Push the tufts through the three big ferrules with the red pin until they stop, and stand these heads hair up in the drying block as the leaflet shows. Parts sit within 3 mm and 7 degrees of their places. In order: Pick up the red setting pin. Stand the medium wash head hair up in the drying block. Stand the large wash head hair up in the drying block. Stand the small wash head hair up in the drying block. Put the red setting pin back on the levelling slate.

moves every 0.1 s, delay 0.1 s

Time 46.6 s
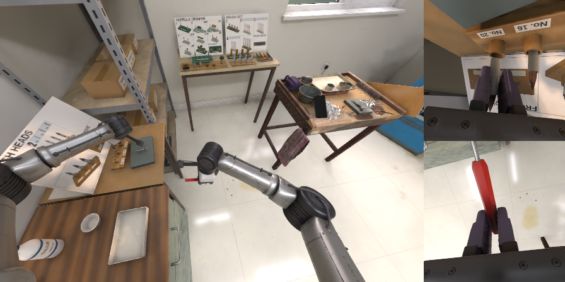C554 R489648309480597490486507599013e570612274 L381640358442578524461499408014e366585280

R500500500
hold
L500502500501500500500
L500507500
L500510500
L501512500
L500512500
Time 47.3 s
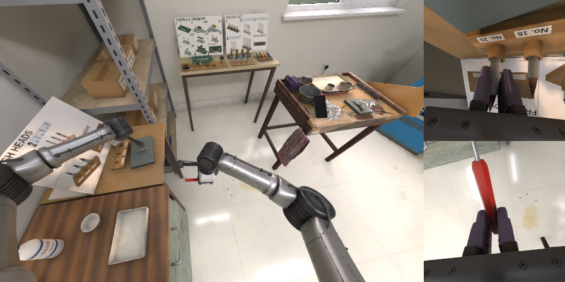C554 R489648309479597490486507599013e570612274 L381642358442577525461500408014e366586280

L500511500
L500507500
hold
hold
hold
hold
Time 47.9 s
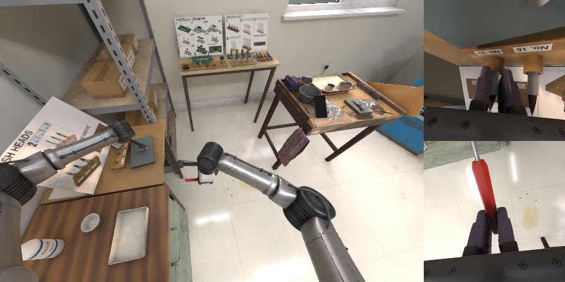C554 R489648309479597490486507599013e570612274 L381646358442577525461500408014e367588280

L500501500500500500516
hold
hold
hold
hold
hold
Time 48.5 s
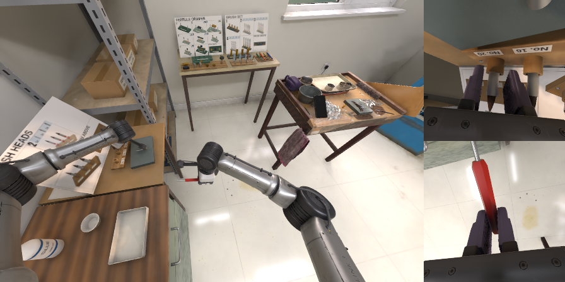C554 R489648309479597490486507599013e570612274 L381647358442577525461500408030e367588280

L503495498
L508487496
L514478494500499499500
L519470493500498496500
L520470493500497492500
L517476493499494487500
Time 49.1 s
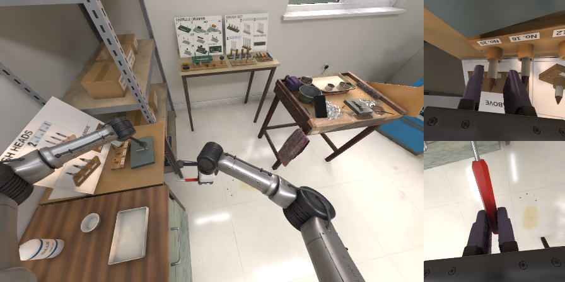C554 R489648309479597490486507599013e570612274 L387638356443579524462501407030e366585280

L514484494499492483500
L512489495499492482500
L510493496499492482500
L509495497499492482500
L508496498499492481500e494494494
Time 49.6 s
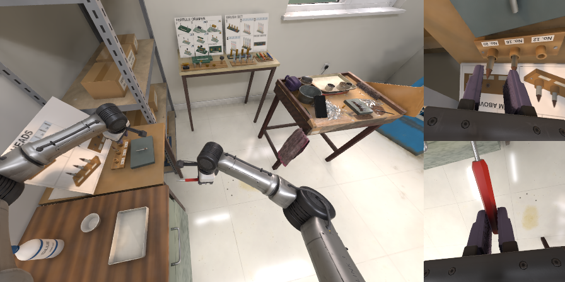C554 R489648309479597490486507599013e570612274 L394630353462591518474508404030e364583278

L508496498499492481500
L508495498499492482500
L508496498499492482500
L508496498499492482500
L508495498499492482500
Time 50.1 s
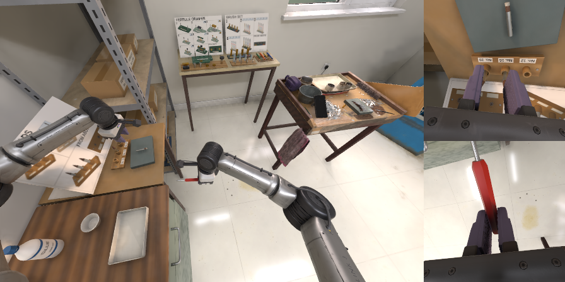C554 R489647309479597490486507599013e570612274 L399627352495599513494512401030e361581275

L508495498499492482500
L508495499499492481500
L508496499499492481500
L508497498500492482500
L508499498500492482500
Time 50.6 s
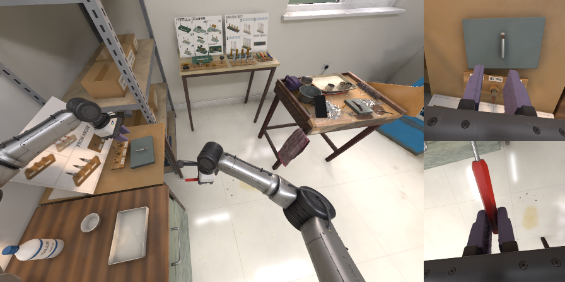C554 R489647309479597490486507599013e570612274 L403625351526596512512509401030e358581270

L508501498499492482500
L506506499499492483500
L506511500500493485500
L505517499500495488500
L503521499500498493500
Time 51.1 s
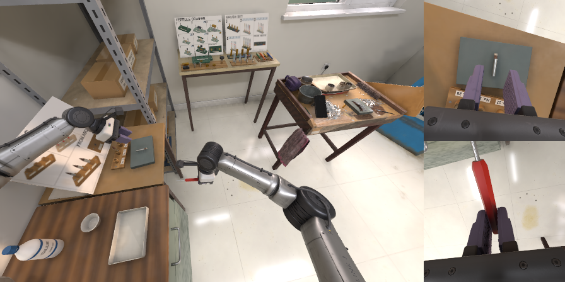C554 R489647309479597490486507599013e570612274 L407626350550585517527503404030e355582266

L501518500
L500509500
L500502500500500500500
hold
hold
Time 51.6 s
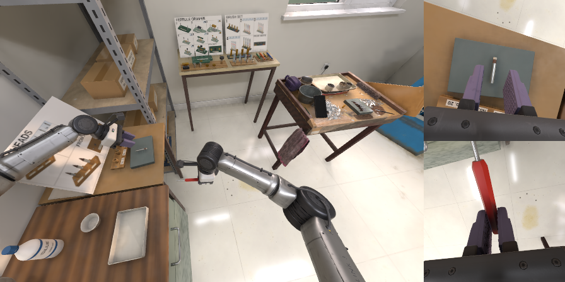C554 R489647309480597490486507599013e570612274 L408633350557580518530500405030e355584265

L502510499
L503521499
L503530499
L503531499
L502527499
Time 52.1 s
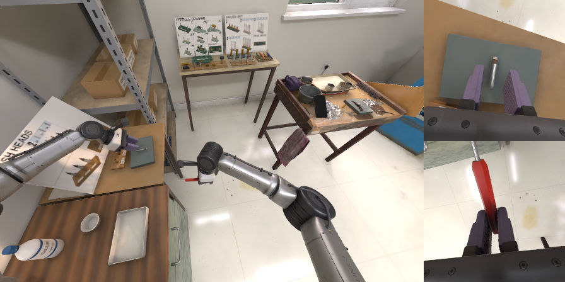C554 R489647309480597490486507599013e570612274 L409643350557580518530500405030e356586266

L501520499
L500511500
hold
L499503500499500500500
hold
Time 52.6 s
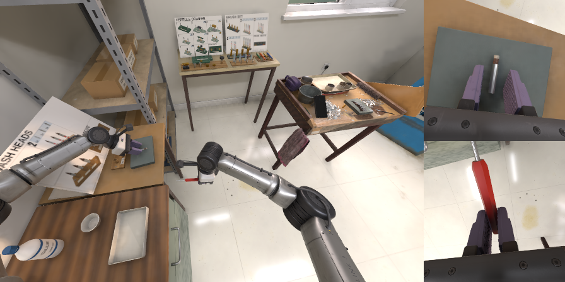C554 R489647309479597490486507599013e570612274 L409649349557580518530500405031e357590267

hold
L499503499500500500470
hold
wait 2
L500503499
hold
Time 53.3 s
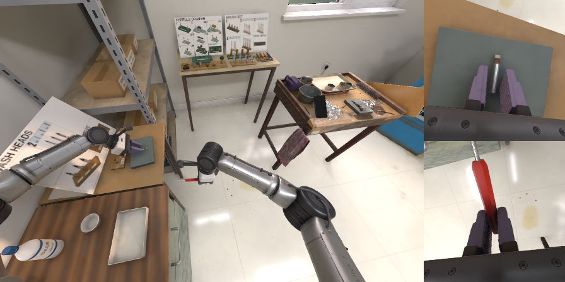C554 R489647309479597490486507599013e570612274 L409649350558580518530500405016e357590267

hold
hold
L501501498e500496501
L501493498
L502482497
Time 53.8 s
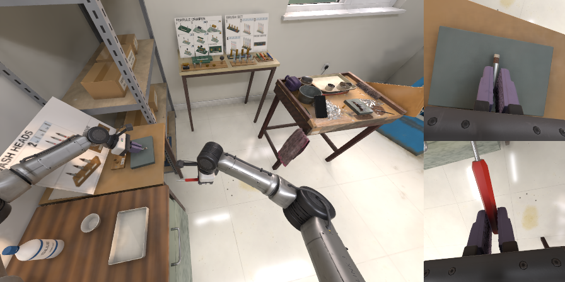C554 R489647309479597490486507599013e570612274 L409649350558580518530500405008e357589267

L504471493498500501500
L508467485496501501500
L515472471492503502500
R499500499 L522480459489504503500
R494498498 L527488452487504503500
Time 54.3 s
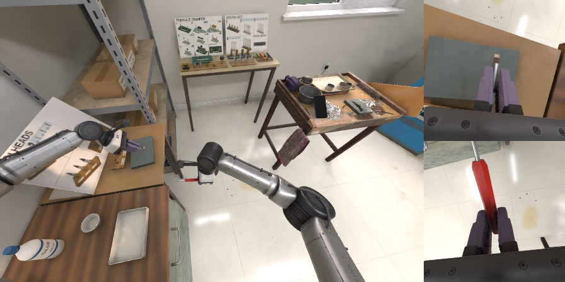C554 R489648309479597490486507599013e570612274 L413637343556582512528495404008e354583264

R486496498 L528494450487504503500
R477494498500500499500 L527497450486505503500
R472493497 L526498451487505503500
R469492496 L524499455488504503500
R470492496 L521499461489503503500
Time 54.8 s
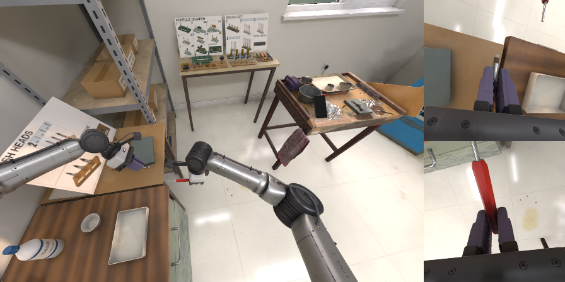C554 R479645308480598490486507599013e562611276 L428633315550585487522473406008e352580260

R475494497500500499500 L516500469491503502500
R482495499 L512499477494502501500
R490497499 L507500487496501500500
hold
hold
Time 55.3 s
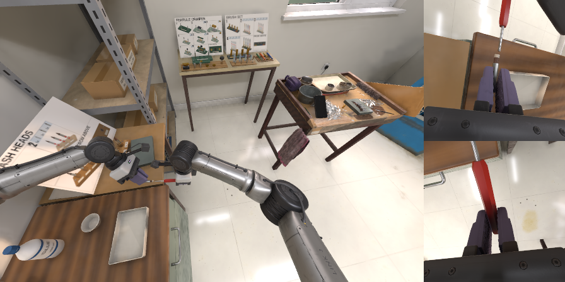C554 R469643306481598490486507599013e552609278 L434632303547584475520462409008e352580260

hold
R496501501
R492501501501499500500
R489499500
R488498499
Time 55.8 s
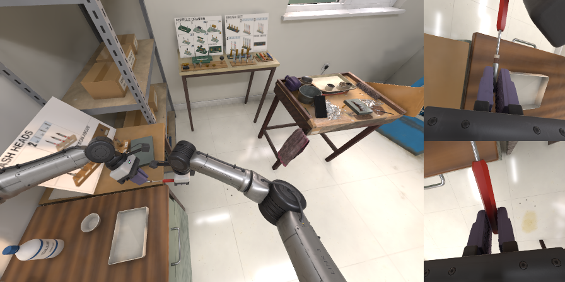C554 R467643307482598491485507599013e550609278 L434633303548584475519462409008e352581260

R488498498
R489498498
R489497498
R491498499
R494499499
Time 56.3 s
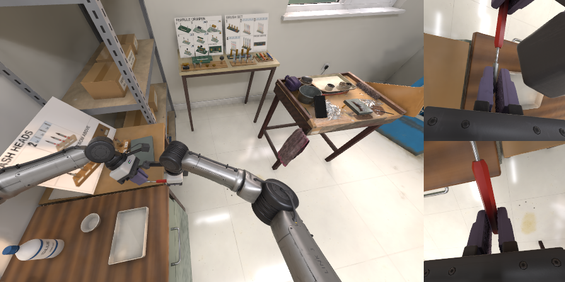C554 R462642306482598491485506599013e545608278 L434632303548584475519462409008e352581260

hold
hold
hold
R507501501
R517503502
R529506504499500501500 L501500500
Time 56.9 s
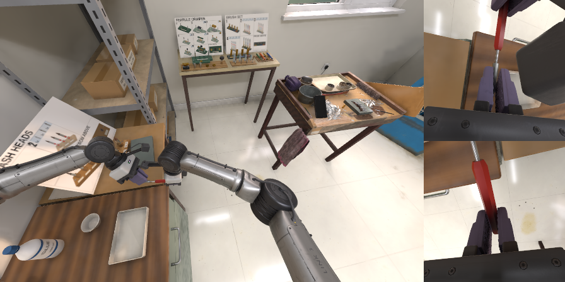C554 R462642306481598491485506599013e545608278 L434632303547584475520462409008e352581260

R533506505500500502500 L500500500501500501500
R526499507501501507500 L497500502502502503500
R514490508501503513500 L493500504503505505500
R505484509501504517500 L490500505505507507500
R500483508501504518500 L487500506506509508500
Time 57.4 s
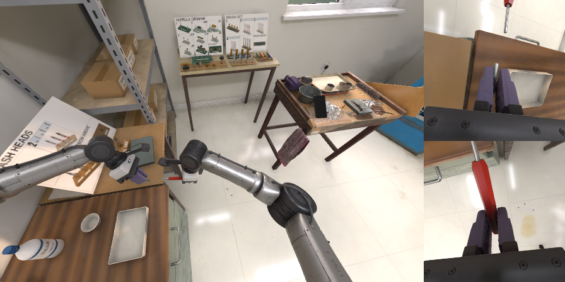C554 R474642309471595492486504599013e559612276 L433632304544587476518465408008e352581261

R497482507501504518500 L485501507507511510500
R496482507501504517500 L484501509508512511500
R495481507502504517500 L483500510508512512500
R494481507502504518500 L482500510508512512500
R494481506502504518500 L482500509509512512500
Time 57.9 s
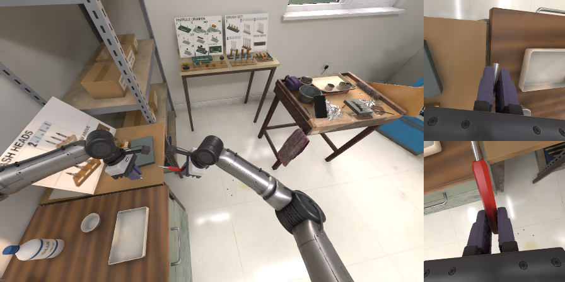C554 R473633312445584497492499600013e566617272 L426633307526595481506478403008e353581263

R494481506501503518500 L483500509509512512500
R494480507501503518500 L483500510508512512500
R494480507501504518500e502511492 L483500511508513512500
R494480507502504518500 L482499510509513512500
R495480506502504518500 L483499510509512512500
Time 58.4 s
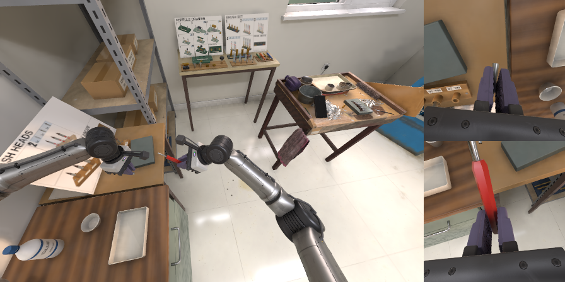C554 R470622316419559504501495600013e567624268 L416633313499600494485494401008e354580263

R494480506501504517500 L483499510509512512500
R494480507501504517500 L483499510508512512500
R495479508502504518500 L483499510508512512500
R496479507502504518500 L483499511509512512500
R496480506502504518500 L483499510509512512500
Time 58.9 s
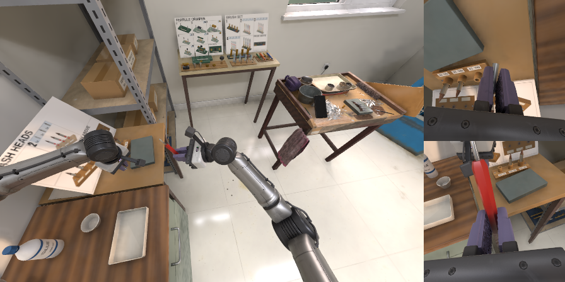C554 R467611320406531511510494599013e564630263 L407632318478597512463503407008e353580262

R496480506501504518500 L484499510509512512500
R496479507501504518500 L484499511508512512500
R497479507501504517500 L484499511508512512500
R497480507502504517500 L484500511509513512500
R497480506502504517500 L484500510509513512500
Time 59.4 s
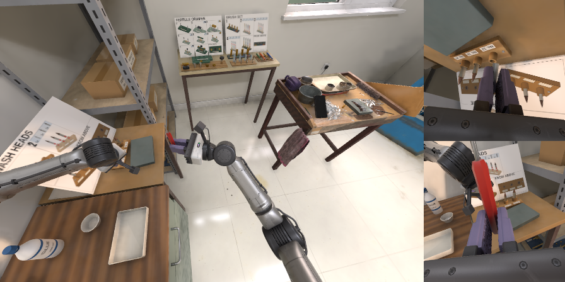C554 R465600323402499518518496598013e556637258 L398631324463587533443506418008e351579259

R498483505501504515500 L484501510508512511500
R498485505501503513500 L485503511508512511500
R499487504501502511500 L485505511509512512500
R499490503501502508500 L485507510509512512500
R499495502500501505500 L487511508507511510500
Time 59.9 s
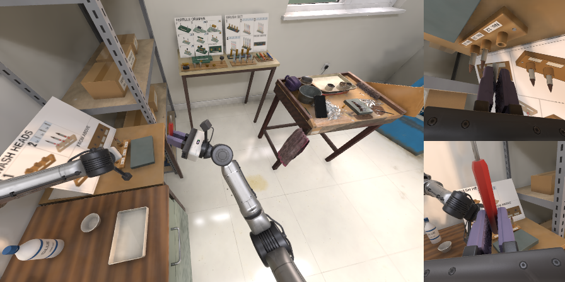C554 R464591326406474524525499597013e546641254 L390633330456571555425504434008e349577255

R500499501 L490515507506509508500
R500500500500500500500 L493517505505506505500
L497518503502503503500
L499512501
L500505500
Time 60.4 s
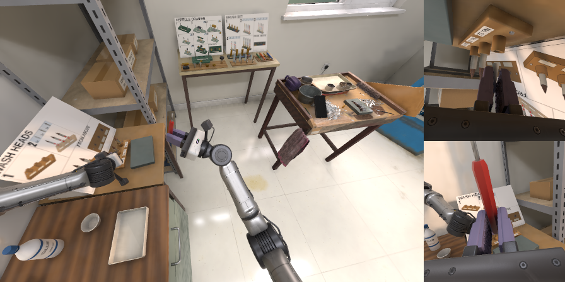C554 R464590327408470525526500597013e544641253 L385639333456560567416499445008e349579254

R500500500
hold
L500500500
hold
hold
R499500500
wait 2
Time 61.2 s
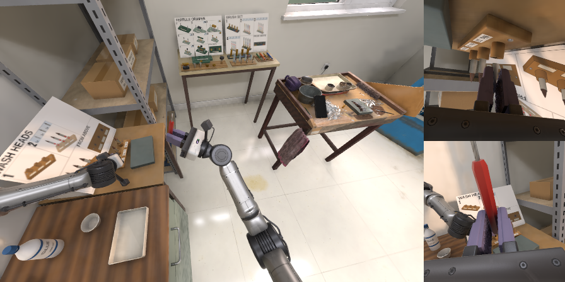C554 R464590327408470525526500597013e544641253 L385642333456560567416499446008e349579254

hold
L500505500501500500500
L500509500
L500512500
L500512500
L500512500
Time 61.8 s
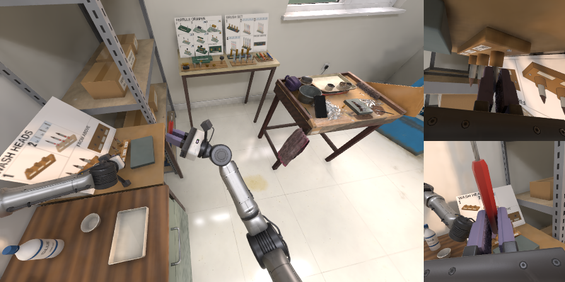C554 R464590327408470525526500597013e544641253 L385645333456559567416499446008e350581255

L500510500
L500506500
hold
hold
L500503501499500499520
hold
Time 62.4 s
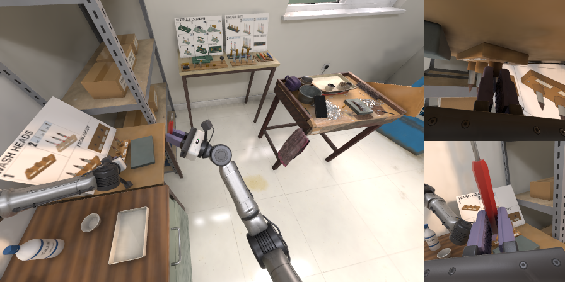C554 R464590327408470525526500597013e544641253 L385648333456559568416499446008e350582256

hold
hold
R500499500
hold
L501495497
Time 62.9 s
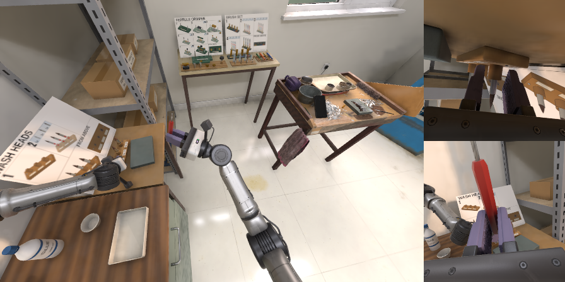C554 R464590327408470525526500597013e544641253 L385649333456560567416499446028e350583256

L504486493
L509477489500500499500
L514470486498500497500
L518468486495498493500
L522469490491497488500
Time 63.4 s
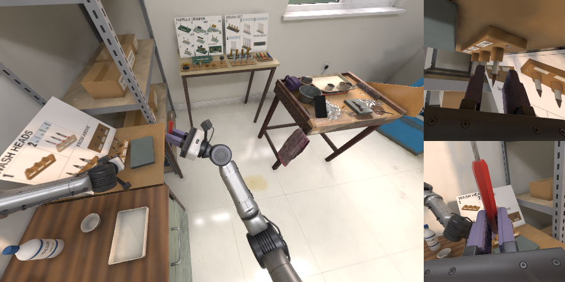C554 R464590327408470525526500597013e544641253 L389640329457561566416500446028e349579253

L523473495489497485500
R500500500 L523477497489497484500
L523479498489496484500
L523481499488496484500
L522482500488496484500
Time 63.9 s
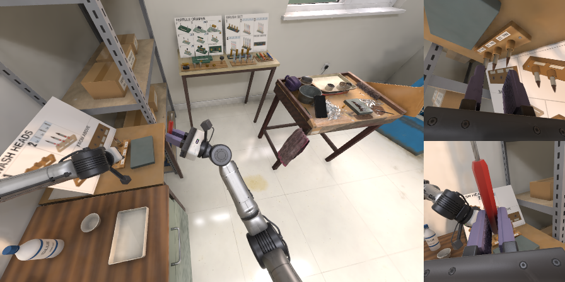C554 R464590327408470525526500597013e544641253 L400626325472581552421511440028e349575254

L521483500488496484500e504497511
L522483500489497484500
L522483501489497484500
L521484500488496484500
L521483501488496484500
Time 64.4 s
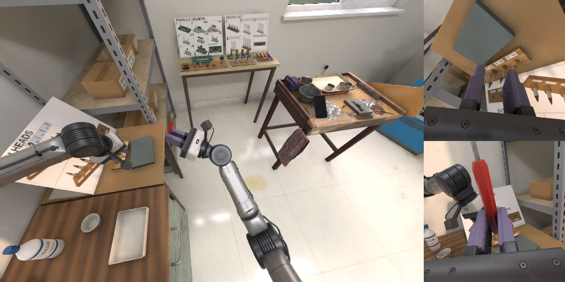C554 R464590327408470525526500597013e544641253 L411618325492594534429519432028e351574259

L521483501489496484500
L521483501489497484500
L521483500489497484500
L522482500488496484500
L522482501488496484500
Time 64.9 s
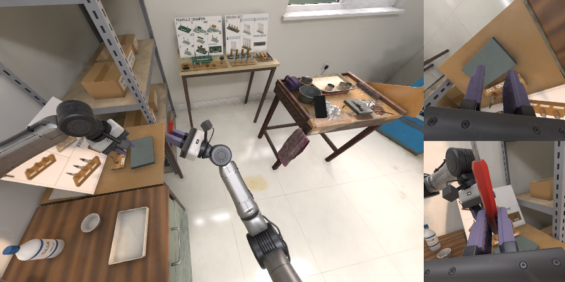C554 R464590327408470525526500597013e544641253 L423608325522597512441523423028e354575265

L521482501489497484500
L521482501489497484500e506499510
L521481501489496484500
L522480501488496484500
L521481501488496484500
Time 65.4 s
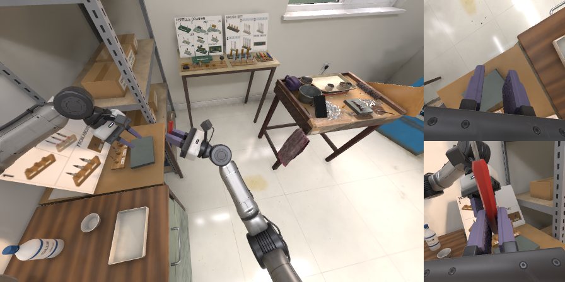C554 R464590327408470525526500597013e544641253 L433599326546589496451521415028e357576270

L521481501489497484500
L521481501489496484500
L521480501488496484500
L521480502489496484500
L521479502489497484500
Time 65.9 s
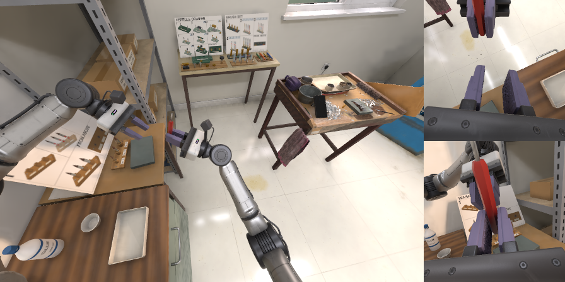C554 R464590327408470525526500597013e544641253 L445589326570569483463515408028e360578275

L520480502489497484500
L518481502489496485500
L517483502490497486500
L515485502492497488500
L512488501494498491500
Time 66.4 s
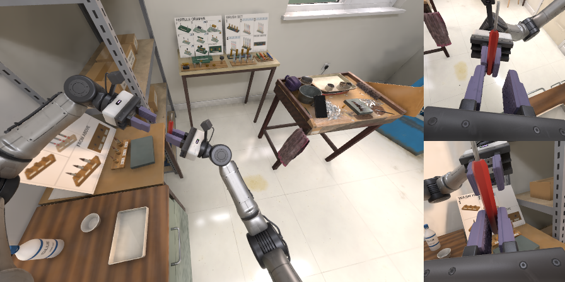C554 R464590327408470525526500597013e544641253 L455578327587543477472505404028e364581279

L507492500496499494500
L503497501498499497500
hold
L500500500
hold
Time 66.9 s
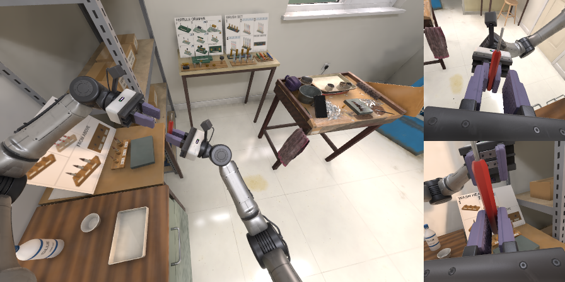C554 R464590327408470525526500597013e544641253 L459574328592530477475500403028e365583280

hold
L507502498
L514504496
L519505494499501499500
L520505494e507503507
L518505494e506502506
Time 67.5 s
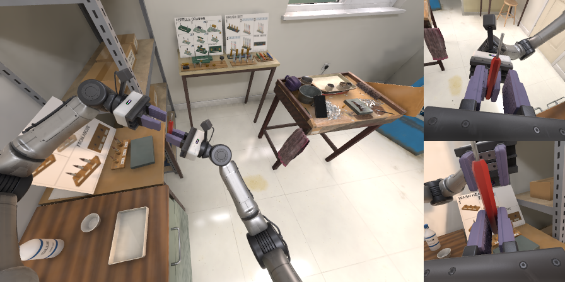C554 R464590327408470525526500597013e544641253 L465576326592530476475500403028e366584281

L514503496500500499500e504502504
L508502498e503502503
Le501500501
hold
hold
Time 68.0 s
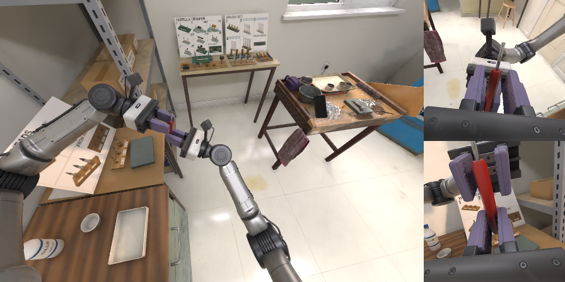C554 R464590327408470525526500597013e544641253 L470577325593529475474500403028e369585283

hold
hold
L500500500500500500472
hold
hold
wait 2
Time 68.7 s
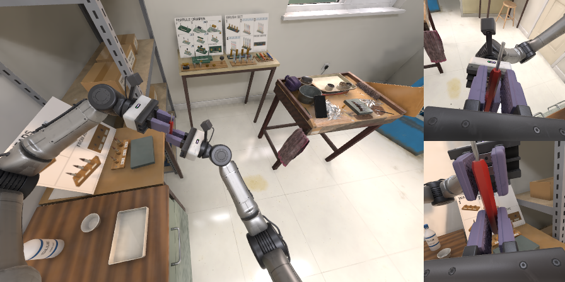C554 R464590327408470525526500597013e544641253 L470577325593529475474500403017e369585283

hold
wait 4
R500500500500500500515
hold
hold
hold
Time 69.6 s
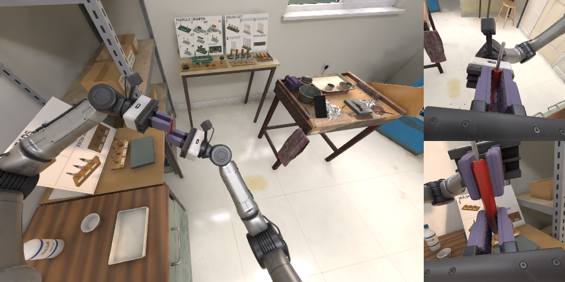C554 R464590327408470525526500597017e544641253 L470577325593529475474500403012e369585283

hold
hold
R505501499 L495501502500500501500
R514504496 L487502507500499503500
R523508494 L480507513500497506500
R529510492 L477515519501496510500
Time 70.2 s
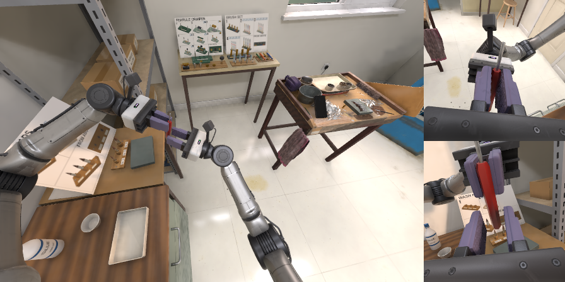C554 R466591326408470525526500597028e546642252 L468577326592530476475499403012e368584282

R530510492 L474522524501495514500
R526508493 L473527528501494517500
R517505496 L473530530501493518500
L473531530501493518500
R501500500 L472532530501493518500
